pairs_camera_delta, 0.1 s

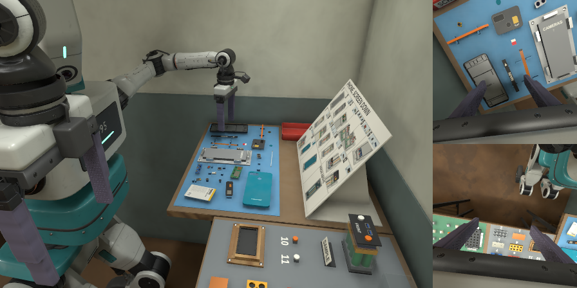R -183 113 388, 3 87 49, 14 -49 86, 128. L 41 -87 1186, 3 87 49, -41 45 -79, 94. Base. Camera 568, -3 -87 -49

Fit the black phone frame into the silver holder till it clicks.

R: position x=+0 y=+0 z=+0 rotation rx=-0.1 ry=+0.0 rz=+0.0 | L: position x=+8 y=-4 z=+41 rotation rx=-0.1 ry=-10.3 rz=-6.2 | base forward=+0 left=+0 turn_left=+0.0
